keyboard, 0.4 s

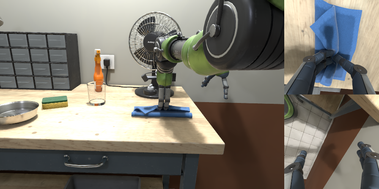R 400 259 955, -5 98 22, -51 -21 84, 126, tips 0 -75 146, 12 74 147, -12 74 147. L 85 250 663, 0 100 0, 0 0 100, 0, tips 0 13 144, 12 -3 146, -12 -3 146. Camera 1180, 1 29 96, 100 -2 0

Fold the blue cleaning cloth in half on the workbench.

L> z52 thumb 0 28 6 index 0 -29 3 middle 0 -30 3
